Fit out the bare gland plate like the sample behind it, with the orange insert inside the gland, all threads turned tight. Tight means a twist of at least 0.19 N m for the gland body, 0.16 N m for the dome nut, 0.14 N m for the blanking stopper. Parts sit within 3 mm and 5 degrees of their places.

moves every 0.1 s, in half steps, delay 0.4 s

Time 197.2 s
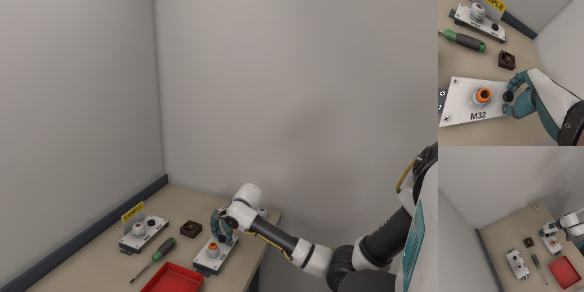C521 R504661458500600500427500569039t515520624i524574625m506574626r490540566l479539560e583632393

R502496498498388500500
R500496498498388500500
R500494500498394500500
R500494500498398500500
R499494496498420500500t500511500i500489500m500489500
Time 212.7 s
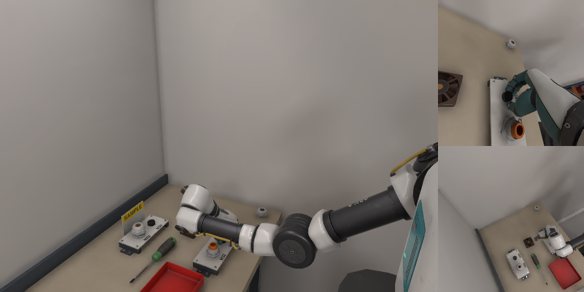C521 R504662457500600500582500557017t506531623i525563625m506562624r490543556l478542551e547612393

R521434517500472500500t506484501i499516500m500516500r500497504l501498505
R536430534500462500500t506485501r500498505l500499504
R549438551500456500500t505490501m501510500l500499503
R560454565500452500500l500500502
R567472572500452500500t502499500r500500502
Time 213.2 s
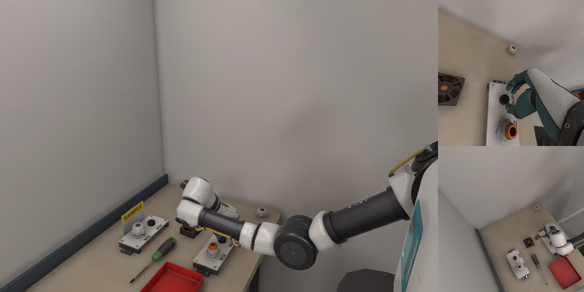C521 R506653460500600500575500566037t509521623i524573625m506573625r490542558l478540553e549615393

R570484577502454500500r500500502l501500502
R572492577502454500500r500500502
R574494579500454500500r500500502l500500502
R574498579500452500500r500500502l500500502
R570506575500452500500
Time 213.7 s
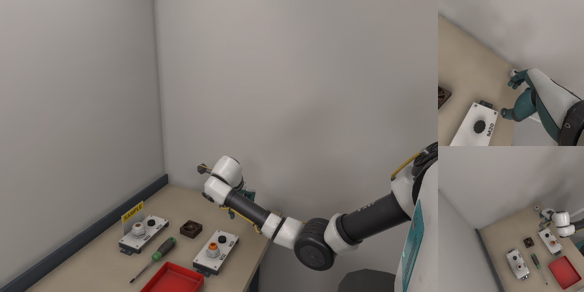C521 R520644477500600500544500590056t514511624i524582625m507582625r490540563l478540557e566621403

R562520567502454500500
R552536554502458502500
R542546542500464502500
R527542526500474502500
R515532514500482500500
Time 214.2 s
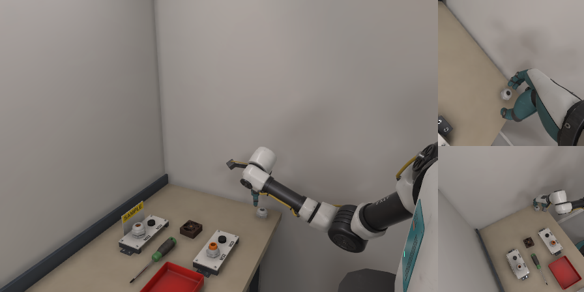C521 R538646497501600500503500600056t514511624i524582625m507582625r490540566l478539559e594620419

R507516505502490500500
R502504500
hold
hold
hold
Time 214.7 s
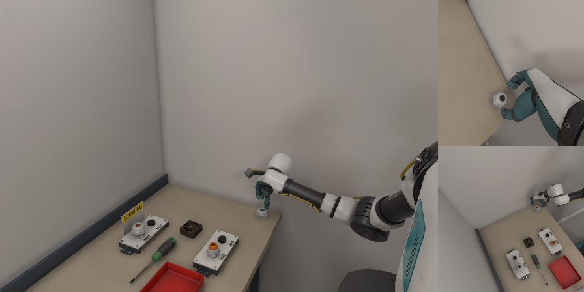C521 R544655504500600500481500598056t514511624i524582625m507582625r490540566l478539559e605617422

hold
hold
R498498498
hold
hold
R500496498
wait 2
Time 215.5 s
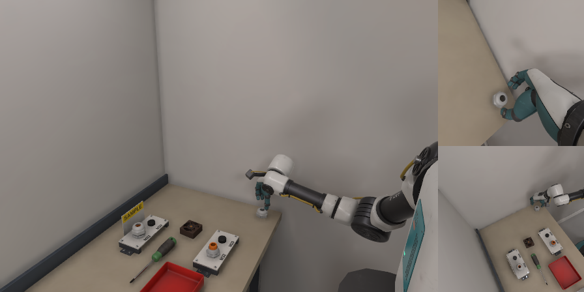C521 R544656504500600500481500598056t514511624i524582625m507582625r490540566l478539559e605618422

R500504498
R500514498
R500528498
R500538498
R500540498500500500500
R500536498t501506500i500494500m500494500
R500524498t501512500i500488500m500488500
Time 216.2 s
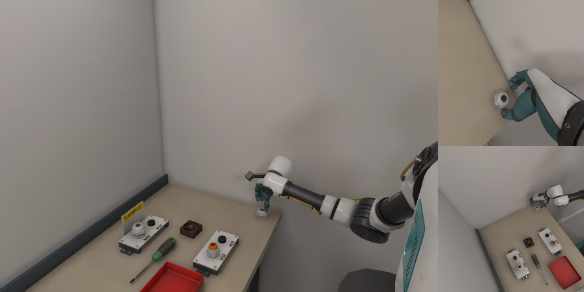C521 R544659504500600500481500598056t514511624i524582625m507582625r490540566l478539559e604618421

R500512498t500512500i500488500m500488500
Rt500501500i499500500m499500500
Rt500506499i499499500m499500499r500500499l500500499
Rt501513497i499496499m500496498r500500497l501500497
Rt502516497i499492499m500493498
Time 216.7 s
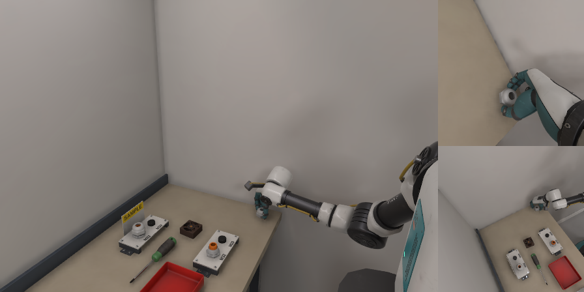C521 R543667504500600500481500598039t515519624i524573625m507573625r490540566l478539559e602620419

Rr500500497
Rt501515497i499490498m500491498r500500497l500500498
Rl500500498
R502492498r500500497l500501498
R502484498r500500497l501501498
R499466496500496500500
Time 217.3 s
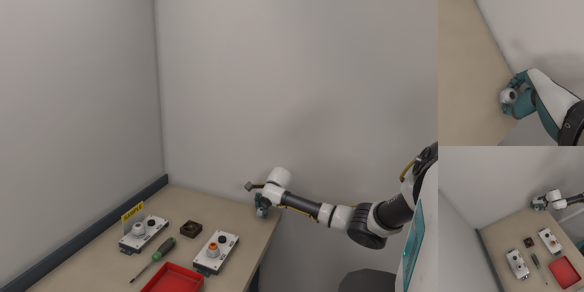C521 R544667504500600500481500598037t515521624i523573625m506574624r490540562l479540556e602620419

R495448493500490500500t501516497r500501498l500501498
R489430484500478500500
R479422473500460500500
R469422461500440500500r499501499l500501499
R458432446500426500500
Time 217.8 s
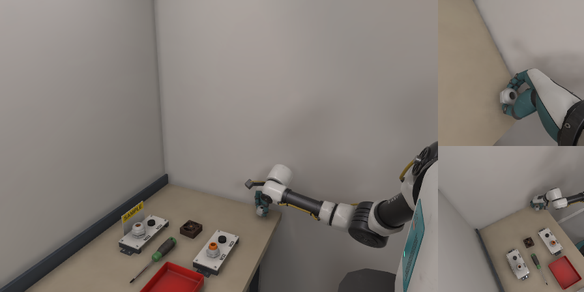C521 R543662504500600500478500598037t515521624i523573625m507573625r491540558l479541553e604619420

R449446436498416500500
R443466426498414500500r500501499
R436480422498414500500
R433492416500414500500
R431496414500412502500
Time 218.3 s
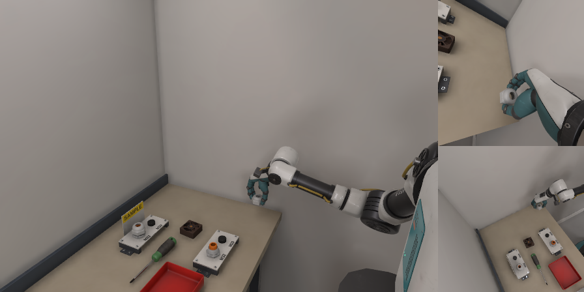C521 R535646493500600500432500574037t515521624i523573625m507573625r490542557l478542551e613612426

R431496416498412502500
R431496416498414500500
R431498414498414500500
R431498414500414500500
R431496416500414500500
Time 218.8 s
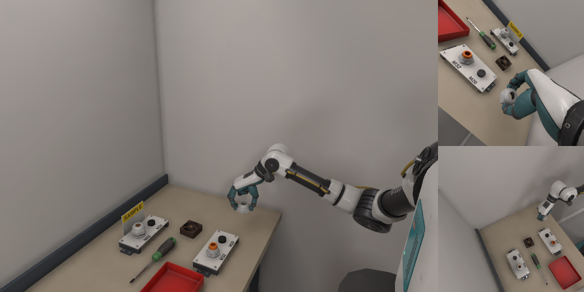C521 R519644473500600500400500507037t515521624i523573625m507573625r490542556l478542551e604614425

R436496420500416500500
R443496425498424500500
R453496437500438500500
R468496457500456500500
R483496474500474500500
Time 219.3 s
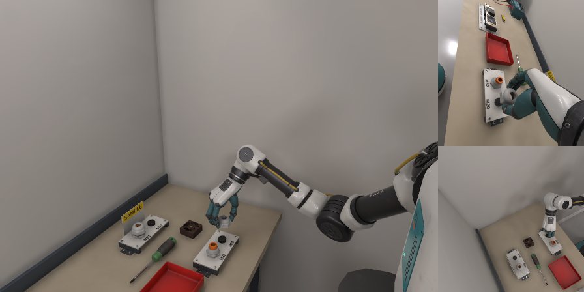C521 R502644452500600500422501437037t515521624i523573625m507573625r490542556l478542551e575615418

hold
hold
hold
hold
hold
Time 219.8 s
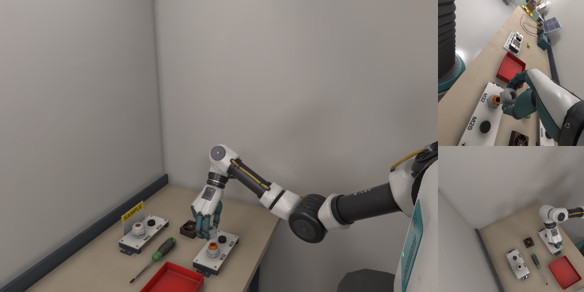C521 R494644442500600500449500414037t515521624i523573625m507573625r490542556l478542551e561611413

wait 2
R504506497
R508518497
R511530496
R511538496
R510540496
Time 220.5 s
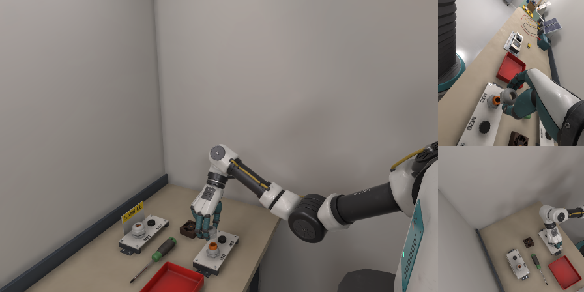C521 R495644442500600500449500414037t515521624i523573625m507573625r490542556l478542551e561611413

R506534497
R502524498
R501518496
R500510498
R502504498
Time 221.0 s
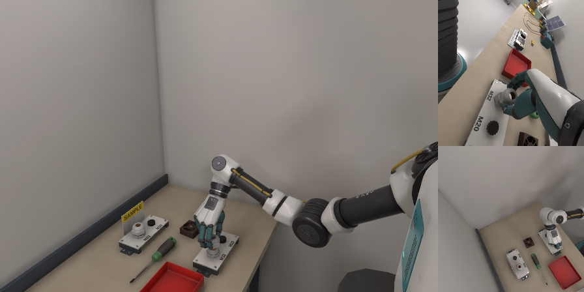C521 R497654442500600500449500414037t515521624i523573625m507573625r490542556l478542551e563614412

Rt502517497i500492499m499493499
hold
hold
R502502498500542500500
R500504498502584500500
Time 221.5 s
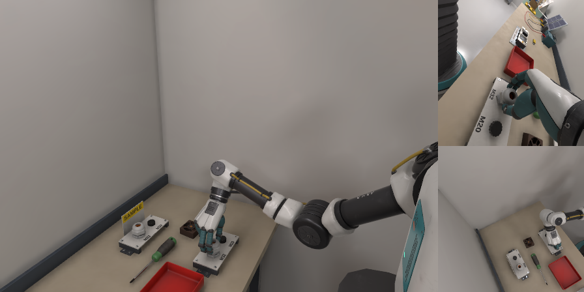C521 R497656442500600500449500414037t515521624i524573625m506573625r490542556l478542551e563614412

R501504496500606500500
R501504496500606500500
R499504496500608500500
R499504496500608500500
R499504496500608500500
R500504498500608500500
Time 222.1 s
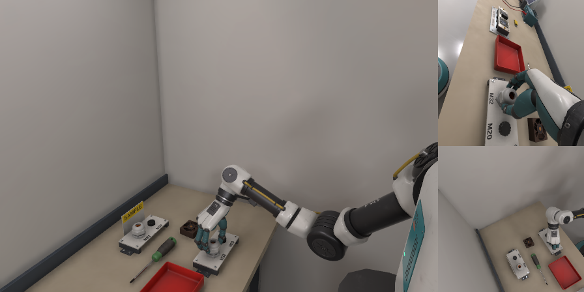C521 R497657442500600500412500453037t516521624i524573625m506573625r490542556l478542551e577625406

R500504498500608500500
R500504498502608500500
R500504498502610498500
R500504498500608498500
R500504498500610500500
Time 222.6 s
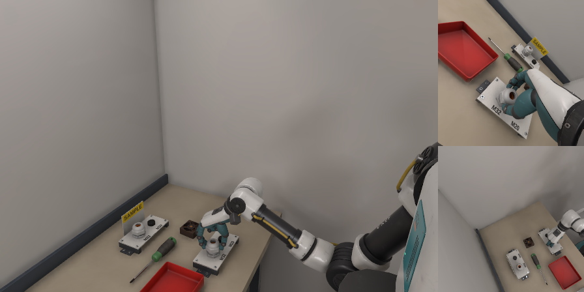C521 R497657442500600499410500543037t515521624i524572625m506573625r490542556l478542551e577633385

R502504498502608500500
R499504496502608498500
R499504496500608498500
R500504498500610498500
R502504498500608500500
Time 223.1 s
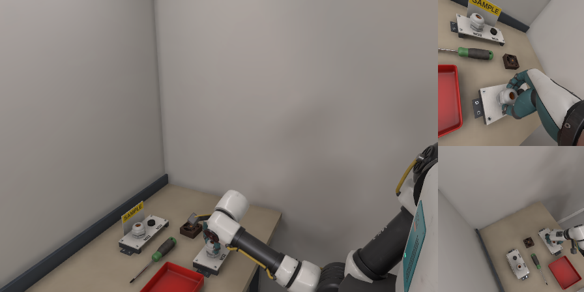C521 R497657442499600499481500598037t515521624i524572625m506573625r490542556l478542551e562629373

R502502498500608500500
R502502498500602498500t503512498i499494499m500494499
R501502496498566498500t501504500i500498500m500498500
Rt500499500i500501500m500501500
Rt500497500i500503500m500503500
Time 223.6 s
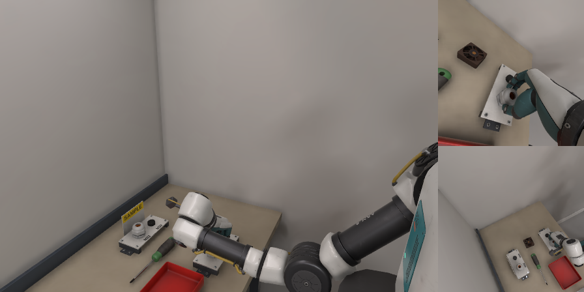C521 R497657443499600500567500574037t515521624i524573625m506573625r490542556l478542551e545615382

Rt500495500i500505500m500505500
Rt500489500i500510500m500511500r500500503l501498503
Rt501492500i500508500m500507500r500499504l500499503
Rr500500505l501498505
Rr500499504l500499503
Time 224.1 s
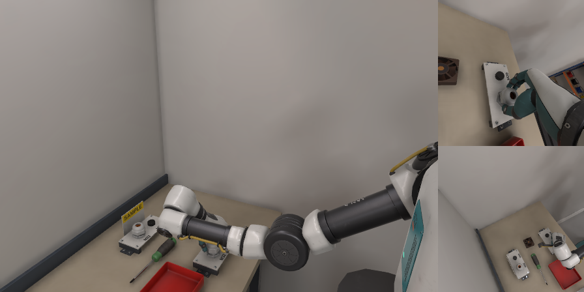C521 R497657442500600499590500543042t514518624i524575625m506576625r490542556l478542551e540608387

Rr500500503l500500503
R502496500r500500502l500500502
Rr500500502
Rr500500502l500500501
Rl500500501
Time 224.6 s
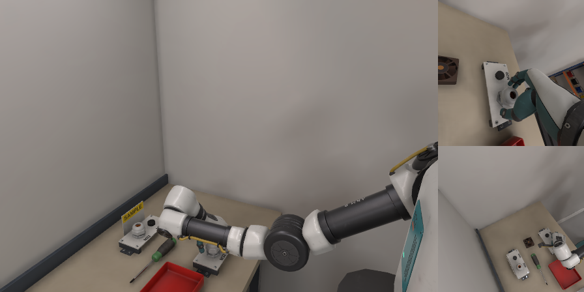C521 R497657442500600499590500543059t515510624i524584625m506584625r490541562l479540556e540608386

Rr500499501
Rr500499501
R502496498502476500500l501499501
R501498496502434500500
R503498493500400500500
R503496495500386500500
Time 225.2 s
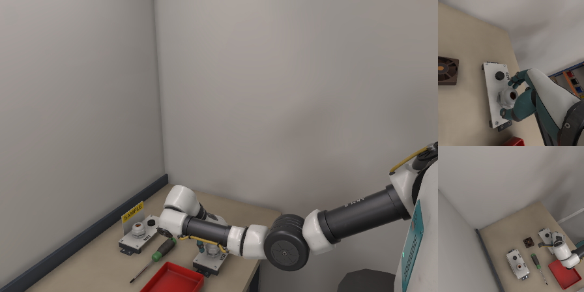C521 R497657443500600499590500543059t515510624i524584625m506584625r490541565l478540559e540608387

R502496498502386500500
R502498498502384500500
R500496498500384500500
R502496500500384500500
R502496498500386502500
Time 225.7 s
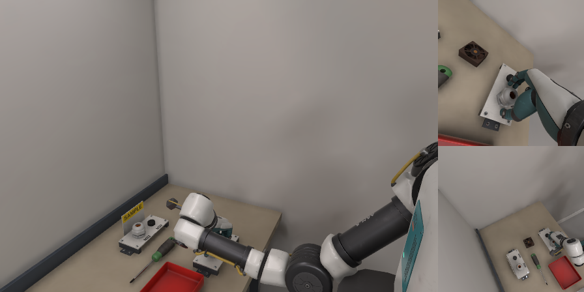C521 R497657442500600499533501595059t515510624i524584625m506584625r490540566l479539560e555624375

R502496498500386502500
R500496498500384500500
R498496498500384500500
R499498496500384500500
R499496496498384500500
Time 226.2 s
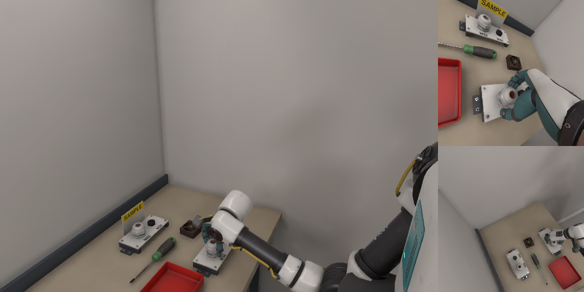C521 R497657442500600500438500578059t515510624i524584625m506584625r490540566l479539560e572633377

R502496498498384500500
R500496498498386500500
R500496498498384498500
R500496498498384498500
R502494498496388499500
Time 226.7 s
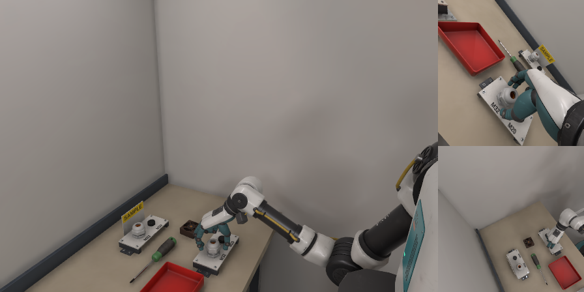C521 R497657442500600501401500490059t515510624i524584625m506584625r490540566l479539560e581629400

R502494498498394500500
R501492496498410500500t500508500i499492500m500491500
R501494496500446500500t500512500i499488500m500488500
R501494496500482500500t500512500i500488500m500488500
Rt500509500i500495500m500494500
